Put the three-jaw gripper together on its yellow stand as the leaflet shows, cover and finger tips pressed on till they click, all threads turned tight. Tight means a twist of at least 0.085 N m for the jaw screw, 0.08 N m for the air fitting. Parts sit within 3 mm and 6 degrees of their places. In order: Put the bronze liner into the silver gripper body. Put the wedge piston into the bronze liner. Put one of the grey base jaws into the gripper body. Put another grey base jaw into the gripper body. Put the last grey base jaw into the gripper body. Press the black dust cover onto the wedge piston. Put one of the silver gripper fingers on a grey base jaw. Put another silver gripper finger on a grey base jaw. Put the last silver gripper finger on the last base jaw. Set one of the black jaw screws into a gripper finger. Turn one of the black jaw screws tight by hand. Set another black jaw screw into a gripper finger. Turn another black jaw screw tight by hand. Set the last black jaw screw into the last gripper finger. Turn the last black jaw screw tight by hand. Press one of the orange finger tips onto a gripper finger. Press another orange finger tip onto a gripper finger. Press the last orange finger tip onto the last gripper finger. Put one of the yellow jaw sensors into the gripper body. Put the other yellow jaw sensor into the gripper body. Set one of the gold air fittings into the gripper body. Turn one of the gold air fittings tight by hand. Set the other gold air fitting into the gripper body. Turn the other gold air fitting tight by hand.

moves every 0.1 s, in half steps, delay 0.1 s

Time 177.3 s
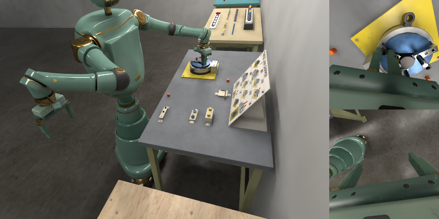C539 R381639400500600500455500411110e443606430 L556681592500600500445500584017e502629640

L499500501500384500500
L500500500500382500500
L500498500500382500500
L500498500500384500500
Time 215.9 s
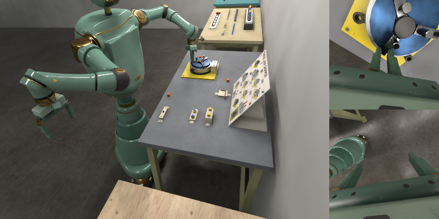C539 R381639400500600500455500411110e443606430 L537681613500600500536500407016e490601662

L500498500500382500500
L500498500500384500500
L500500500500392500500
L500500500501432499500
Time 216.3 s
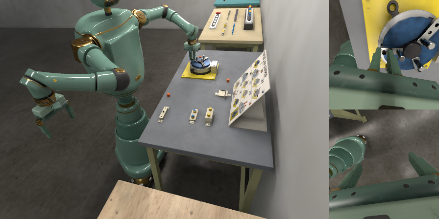C539 R381639400500600500455500411110e443606430 L537681613499600500594501467016e490601662

hold
L500498500499498499500
hold
L499500501500500500500
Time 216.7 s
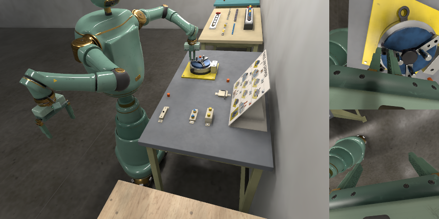C539 R381639400500600500455500411110e443606430 L537681613500600500597500477016e490601662

L497500500
hold
L500498500500508500485
L500498500500550500500
L500500500500594500500
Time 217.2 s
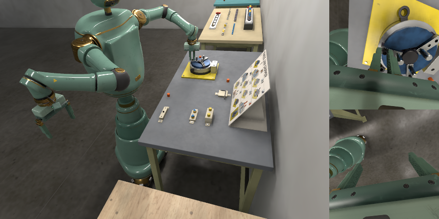C539 R381639400500600500455500411110e443606430 L537681613500600500597500475009e490601662

L500500500500614500500
L500500500500618500500
L500500500499616501500
L500500500499616501500
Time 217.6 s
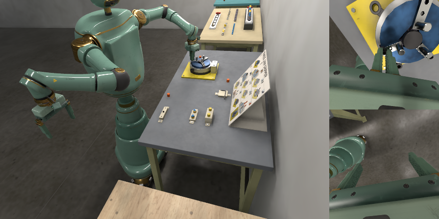C539 R381639400500600500455500411110e443606430 L537681613500600500539500408009e490601662

L500500500500618500500
L500500500500618500500
L499500499500616500500
L499498499500616500500
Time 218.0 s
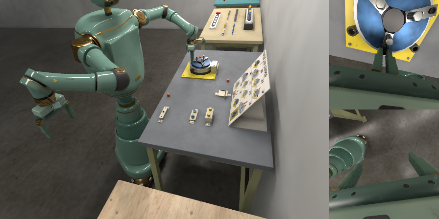C539 R381639400500600500455500411110e443606430 L537681613500600500463500407009e490602662

L499498499499618501500
L499498499499618501500
L499500499500616500500
L499498499500616500500
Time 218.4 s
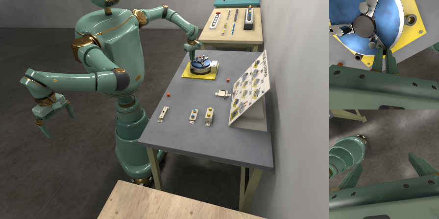C539 R381639400499600500455500411110e443606430 L537681614500600500404500471009e489602662

L499498499499618501500
L499500499499618501500
L499500499499616499500
L499498499499616499500
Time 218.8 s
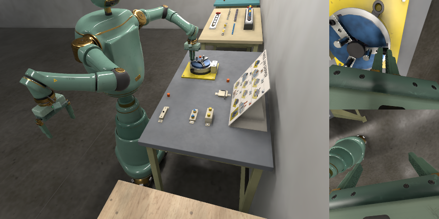C539 R381639400500600500455500411110e443606430 L537681613500600500425500566009e489602662

L499498499500616500500
L499498499500618500500
L499498499499618501500
L499498499499616501500
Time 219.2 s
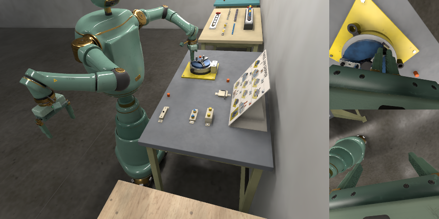C539 R381639400499600500455500411110e443606430 L537681613500600500493500600009e489602662

L499498499500616500500
L499498499499600499510
L499498501499518501507
L499498501500430500500
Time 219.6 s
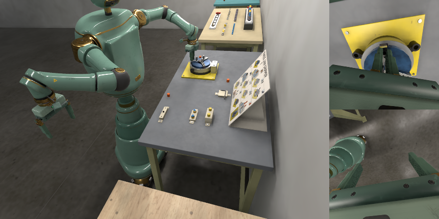C539 R381639400500600500455500411110e443606430 L537681613500600500570500571018e489602662

L500500500500390500500
L499500501500382500500
L499500501500382500500
L500500500500382500500
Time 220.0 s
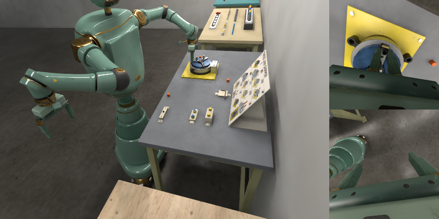C539 R381639400500600500455500411110e443606430 L537681613500600500508500600016e489602662

L500500500500384500500
L500498500500384500500
L500498500501382501500
L500500500501384501500
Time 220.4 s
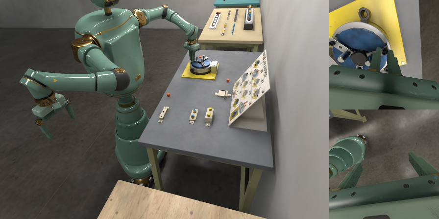C539 R381639400500600500455500411110e443606430 L537681613500600500420500560016e489602662

L500500500500384500500
L499500501500382500500
L499498501500382500500
L500498500500384500500
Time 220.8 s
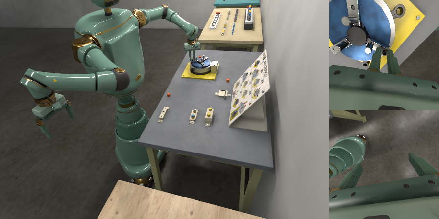C539 R381639400500600500455500411110e443606430 L537681613500600499403500475016e489602662

L500500500501384501500
L499500499501382501500
L500498500500382500500
L500498500501384499500
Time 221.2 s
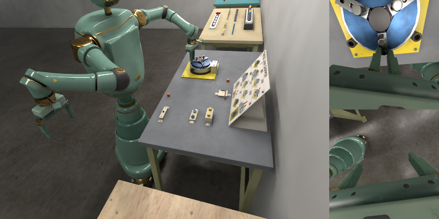C539 R381639400500600500455500411110e443606430 L537681613500600500449500414016e489602662

L499500501500384500500
L500500500500382500500e503492500
L500500500500382500500
L500498500500384500500
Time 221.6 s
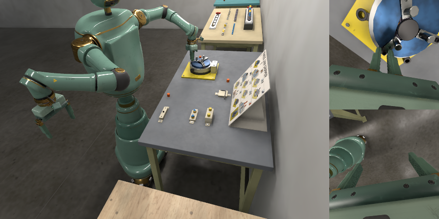C539 R381639400500600500455500411110e443606431 L537681613500600500546500411016e490601662

L497500500500384500500
L500498500501392499500
L500498500500432500500
hold
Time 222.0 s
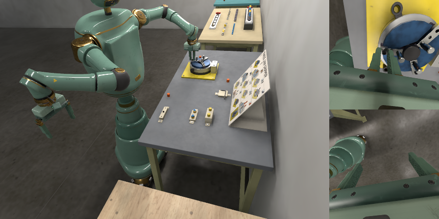C539 R381639400500600500455500411110e443606431 L537681613500600500594500467016e490601662

hold
hold
L499500501500550500484
L500500500500600500500
